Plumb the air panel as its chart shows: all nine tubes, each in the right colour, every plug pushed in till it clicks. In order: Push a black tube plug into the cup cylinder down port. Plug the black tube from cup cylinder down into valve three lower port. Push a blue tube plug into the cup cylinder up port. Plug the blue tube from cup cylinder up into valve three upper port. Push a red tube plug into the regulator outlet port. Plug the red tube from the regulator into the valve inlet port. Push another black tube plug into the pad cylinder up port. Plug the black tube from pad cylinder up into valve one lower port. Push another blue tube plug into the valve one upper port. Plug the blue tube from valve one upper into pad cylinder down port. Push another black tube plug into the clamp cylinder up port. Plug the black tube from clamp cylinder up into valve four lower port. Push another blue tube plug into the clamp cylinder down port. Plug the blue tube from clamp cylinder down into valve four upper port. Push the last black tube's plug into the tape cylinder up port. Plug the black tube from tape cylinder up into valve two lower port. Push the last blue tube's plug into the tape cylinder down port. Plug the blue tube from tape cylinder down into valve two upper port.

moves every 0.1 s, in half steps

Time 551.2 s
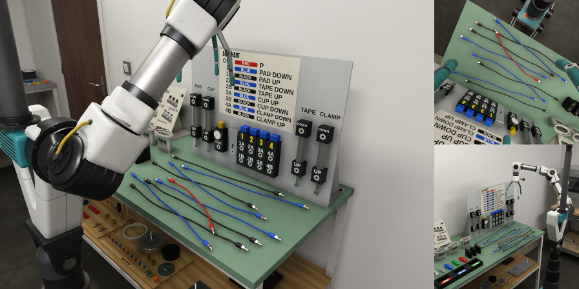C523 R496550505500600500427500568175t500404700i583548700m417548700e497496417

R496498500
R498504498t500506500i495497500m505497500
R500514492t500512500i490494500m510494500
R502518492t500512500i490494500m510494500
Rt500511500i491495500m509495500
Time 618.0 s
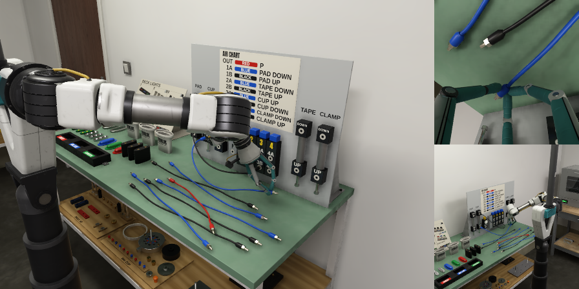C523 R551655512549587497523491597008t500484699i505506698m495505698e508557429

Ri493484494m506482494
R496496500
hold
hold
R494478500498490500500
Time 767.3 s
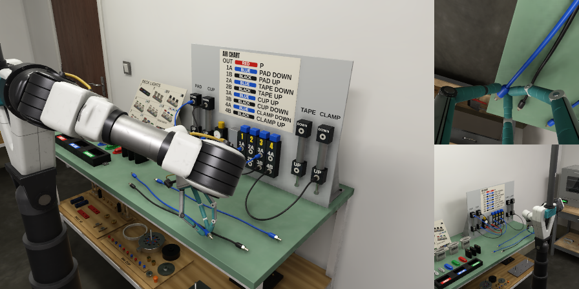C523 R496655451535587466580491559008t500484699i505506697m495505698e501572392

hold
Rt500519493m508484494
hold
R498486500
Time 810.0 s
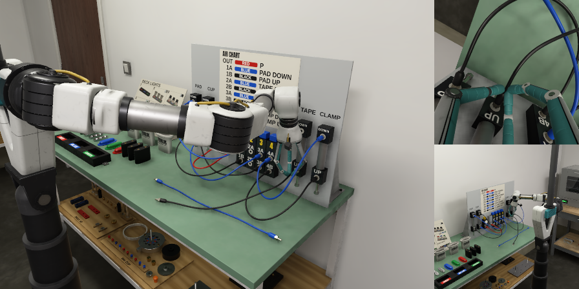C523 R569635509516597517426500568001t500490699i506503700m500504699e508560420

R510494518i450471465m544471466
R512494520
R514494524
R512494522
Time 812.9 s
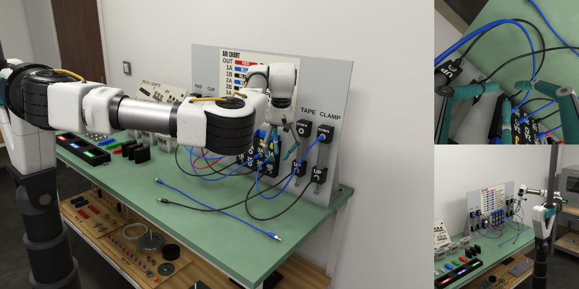C523 R553614501507596526409495540030t500479700i519511699m482511700e507552401

R406506495506450506500
R406518501506452506500
R406524503506452506500
R406526505506452506500
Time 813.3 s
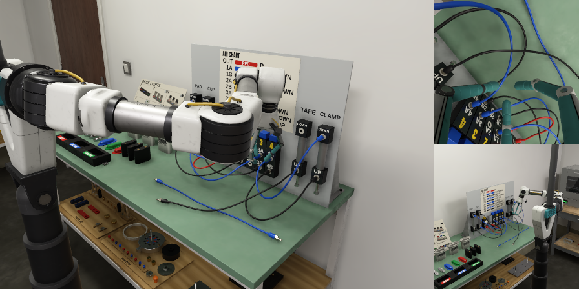C523 R537617501496595530401492513030t500479700i519511699m482511700e505553394

R406526505506452506500
R408526505506452504500e496506488
R408526505506452504500e496504488
R406526505506452506500e498502494
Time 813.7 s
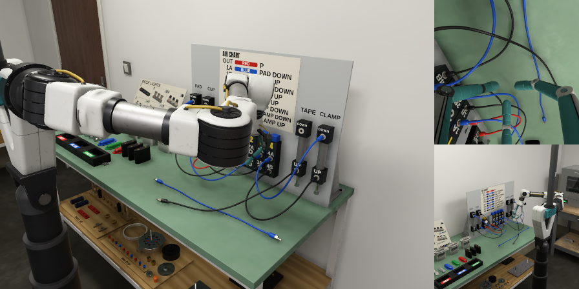C523 R521622502486594530402490485030t500479700i519511699m482511700e504554392

R406526507508450506500e498508496
R406526507508450506500
R408526507506452506500
R406526507506452506500
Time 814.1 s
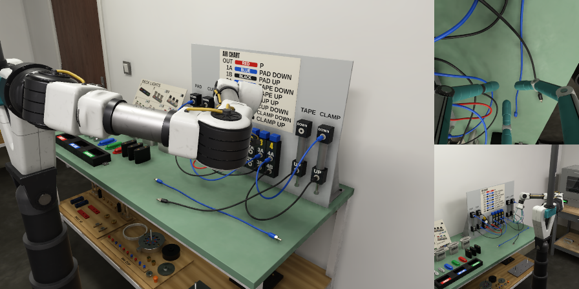C523 R505627503474592528410488458030t500479700i519511699m482511700e504556392

R406526509506452504500
R406526509506452504500
R406526507506452504500
R406526507506452506500
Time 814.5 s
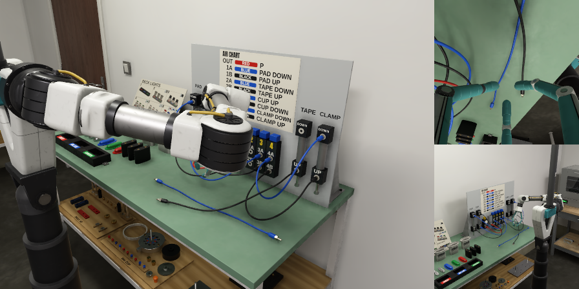C523 R490631504465591523425488435030t500479700i519511699m482511700e505559395

R408526507508452506500
R406526509508452506500
R406526509506452504500e505520536
R406528509506452504500e505520542
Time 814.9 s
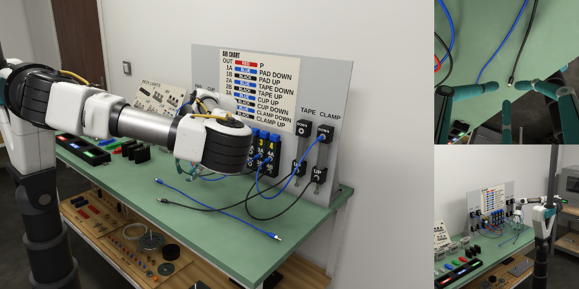C523 R476635504457589517444489418030t500479700i519511699m482511700e505563401

R404534509506452504500e505522546
R404548511506456504500
R406562511506462504500
R424570511504474502500
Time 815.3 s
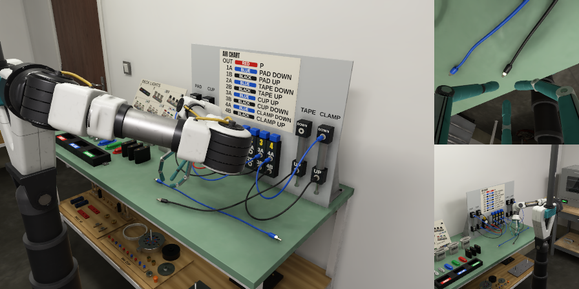C523 R459644506452587507469491405030t500479700i519511699m482511700e506568410

R444568507
R470546504
R486524500
hold
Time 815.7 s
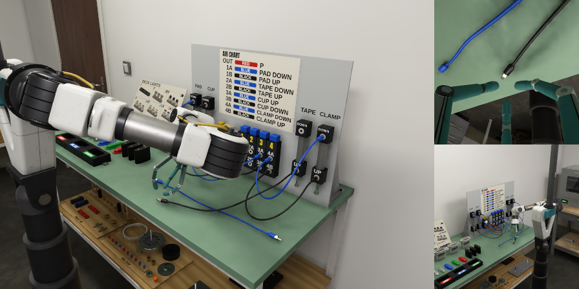C523 R454652506451587506473491404030t500479700i519511699m482511700e505573413

R496500500
hold
hold
R500526498500506500500
R502552496500512500500
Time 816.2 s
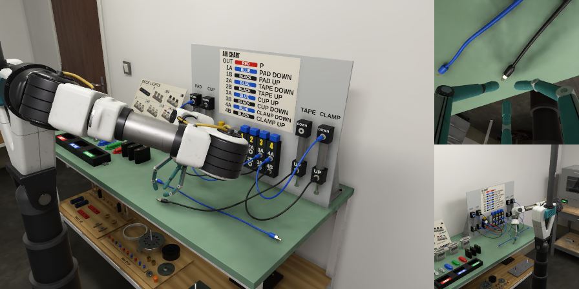C523 R454654506452587507471491405030t500479700i519511699m482511700e505573413

R502564494500512500500
R502552496500508500500t500503500i498499500m503498500
R498534498t500505500i496498500m505497500
R498522500t500505500
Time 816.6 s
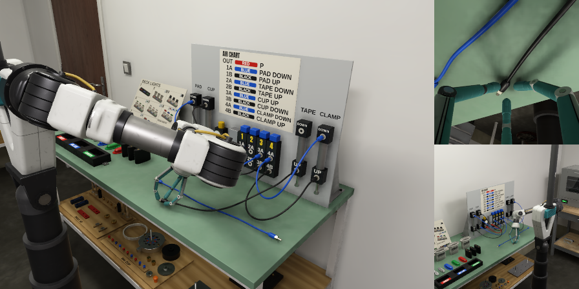C523 R454663506451587509467491406023t500483700i516510699m485509700e503577412

R498516500t500505500i496498500m505497500
R498512500t500505500i496498500m505497500e500498500
Rt500501500i498497501m505497500
R496506500t500505498i499497500m505496498
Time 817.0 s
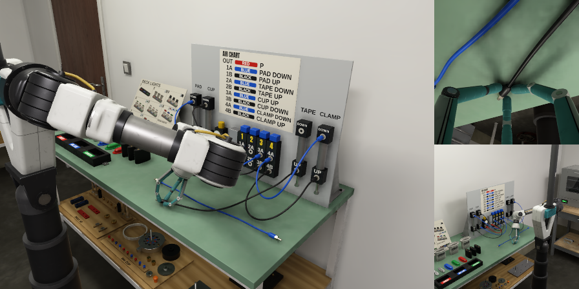C523 R455664506452587509467491406015t500485700i510509698m489507700e503578412

Rt500514494i490491495m517489492
Rt500523491i480485490m527483486
Rt500526490i477482488m527481485
Rt500525490i479481488m519479488
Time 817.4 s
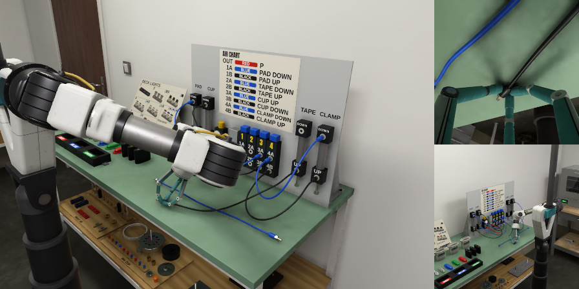C523 R454665506452587509467491406008t500487698i506509697m497508697e503578412

R496494498t500524491i480481489
R496484498i481480489m517478489
R496472500
R496460502t500518494i490485494m508481493
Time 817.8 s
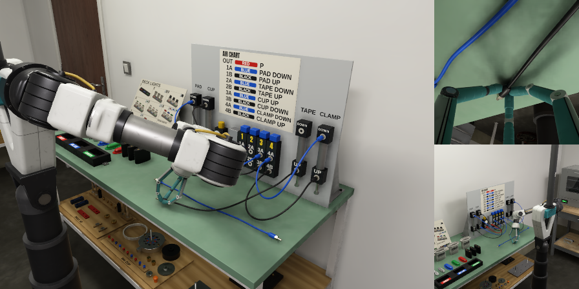C523 R454662506452587509467491406008t500486699i506508697m496507697e503577412

R496452500t500517494i491486495m507482494
R496448500t500518494m507482494
R496460500t500521492m506482494
R496476500
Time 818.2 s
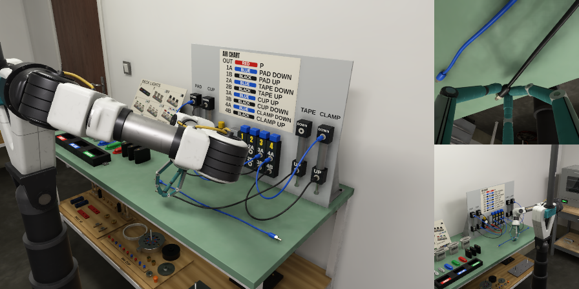C523 R454655506452587509467491406008t500485699i506507697m496506698e504574411

Ri492486494
R498496500
Rt500520493i493486495m505481495
hold
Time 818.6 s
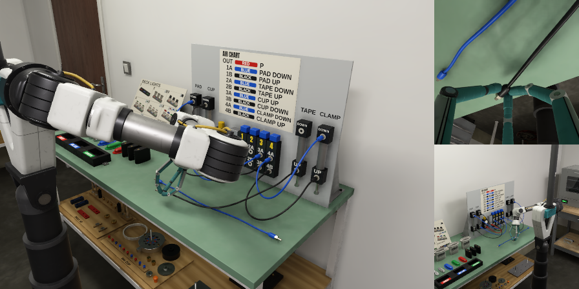C523 R454654506452587509467491406008t500485699i506507697m495505698e504574411

R502488502500504500500
R510470502500514500500
R522460504500526500500i494485495m504482494
R536462505500536500500
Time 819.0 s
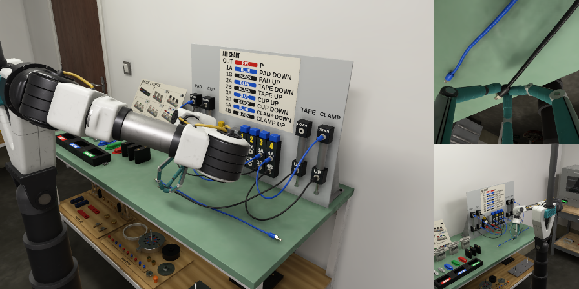C523 R457650507452587513459491409008t500484699i506506697m495505698e505572409

R548472509500544500500
R554480511500546500500
R554488511498548500500i495485495m504483495
R554490509500548500500
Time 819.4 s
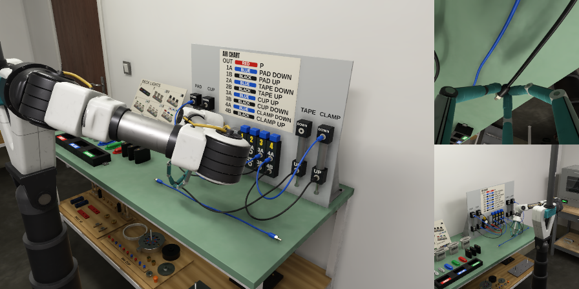C523 R465648509456587523439491421008t500484699i506506697m495505698e504570402

R554492511500550498500e495484462
R554492511500550498500
R554494511500550498500i495484495m503484496
R554494513500548500500
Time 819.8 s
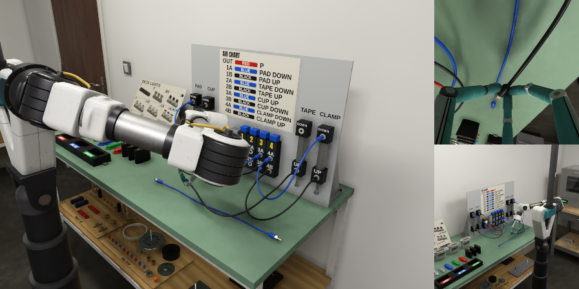C523 R476647512466587535417491444008t500484699i507506697m495505698e503568397

R554494511500548500500
R554494513500548498500
R554494513500550498500
R552494513500550498500
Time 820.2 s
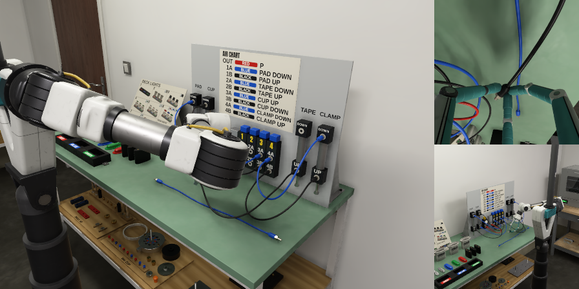C523 R485646514476587542406491466008t500484699i507506697m495505698e503567393

R552492513500550500500
R552492515500548500500
R552494519500548500500
R550496523500548498500
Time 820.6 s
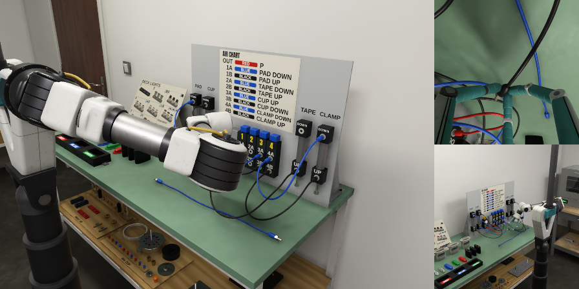C523 R497645518490588547401490497008t500484699i507506697m495505698e502568393

R548496525500548498500
R546496529500550498500
R546496531500550498500
R543496535500550500500
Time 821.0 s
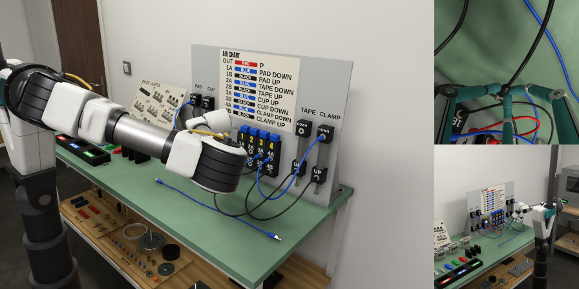C523 R505645522502588548403491521008t500484699i507506697m495505698e502571396

R543496537500548500500e505516544
R541498541500548500500
R541498547498548498500
R543500553498550498500t500520493i486490493m515489492
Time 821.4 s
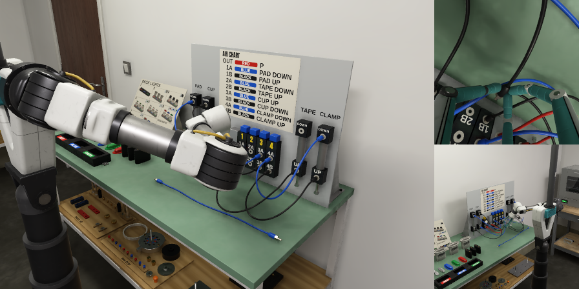C523 R514645529516588544414491550008t500484699i507506697m495505698e503575405

R549500561500542498500
R555500565500528498500
R555498563500516498500
R549498553
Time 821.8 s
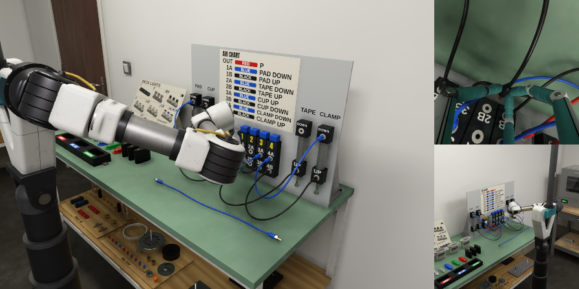C523 R524646540524588541424491564008t500486699i506508697m496507697e503578417

R535496538t500520493i484486492m517485491
R518496520t500523492i481484490m520483489
R508494508t500525491i478483488m523482487
hold
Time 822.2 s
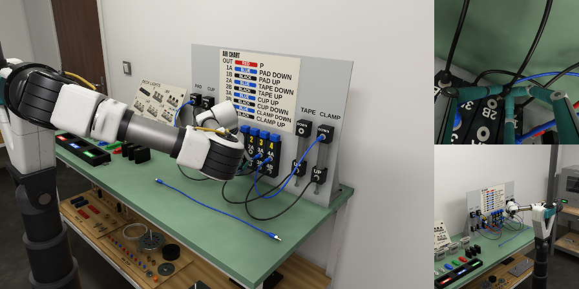C523 R527646543525588540424491565008t500487699i506509697m497508697e503579422

Ri478482488
hold
hold
hold
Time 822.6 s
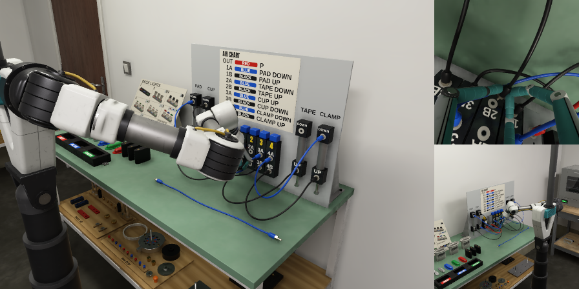C523 R527646543525588541425491565008t500487699i506509697m497508697e503579423

R504496504502500496500
R508496508506500494500
R512498510506500494500
R512496510
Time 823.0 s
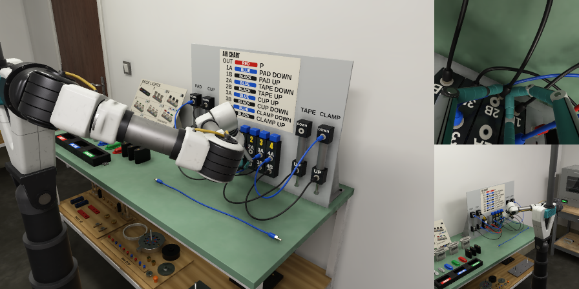C523 R529646545528586543425491566008t500487699i506509697m497508697e503580422

R512496512
R510494514
R512494516
R514492516
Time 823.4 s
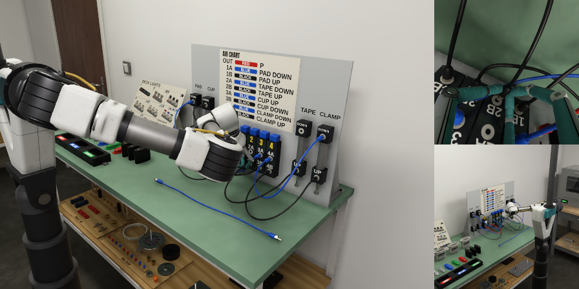C523 R530647546528586543425491566008t500487699i506508697m497508697e503580424

R514492516
R514490516
R514490516
hold
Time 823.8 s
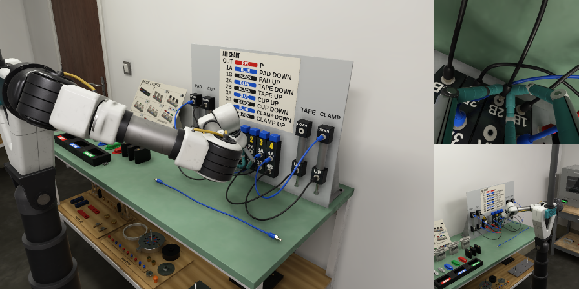C523 R532647546528586543426491567008t500487699i509507698m501507696e502581425

hold
hold
hold
R504488518
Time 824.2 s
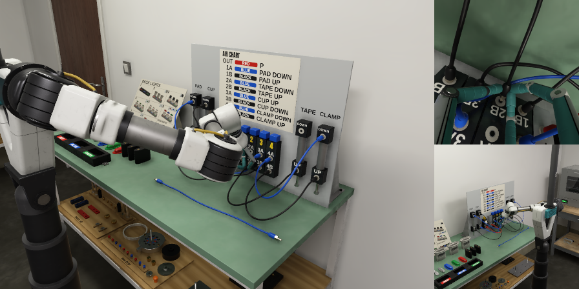C523 R532647546528586543426491567009t500487699i510506698m502507696e502581425

hold
R500488514
R496488510
R490488504
R486490498
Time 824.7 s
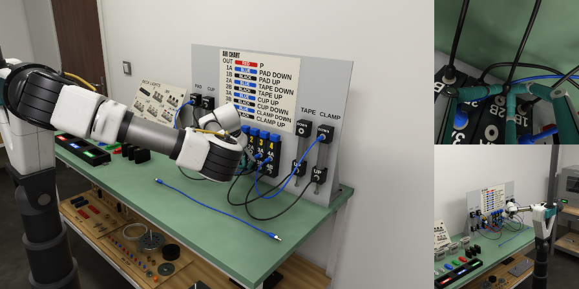C523 R532647546528586543426491567009t500487699i510506698m502508696e502581425

R486490494
R488492492e506486488
R490492492e506486492
Re506486496
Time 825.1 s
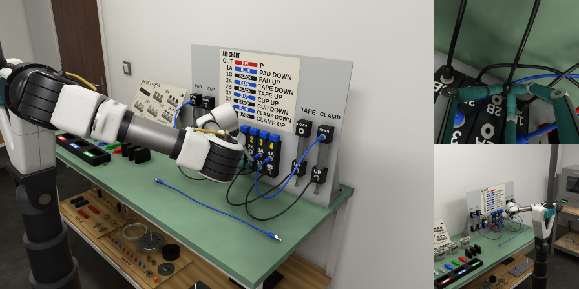C523 R530646546528585544425491566009t500487699i509507698m502508696e503580423

hold
hold
hold
hold
hold
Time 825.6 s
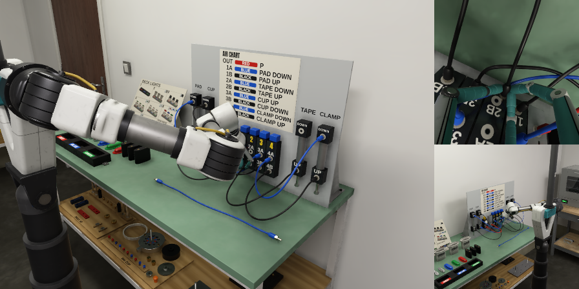C523 R530646545528586543425491566009t500487699i509507698m502508696e503579423

R498494500498508500500
R498494502498516502500
R498494504500522502500
R498494504500524502500
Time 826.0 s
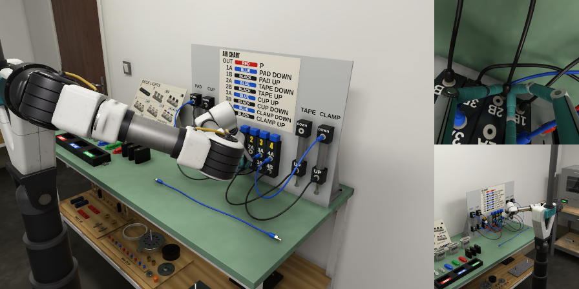C523 R530646546531586541431491572009t500487699i509507698m502508696e503580424

hold
R496496500498510500500
hold
hold
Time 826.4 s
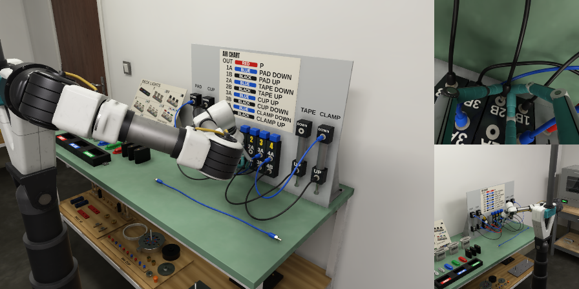C523 R530646546533586538436491576009t500487699i509507698m502508696e502581426

Rt500518494i482488492m510485493
Rm509485493
hold
hold
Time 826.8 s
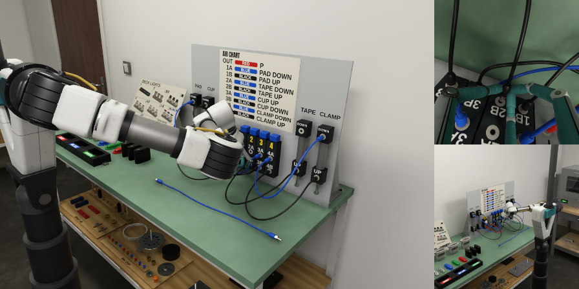C523 R530646545533586538436491576009t500487699i509507698m501508696e502581427

R494498498500504500500
R492498498500508500500
R494498502500508500500
R500498506
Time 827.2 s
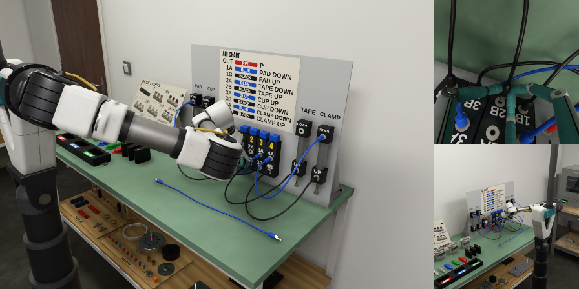C523 R530646545534586537439491579009t500487699i509507698m501508696e502581427

R504498510
R506498512
R508498512
R510496514t500520493i481487491m512485492
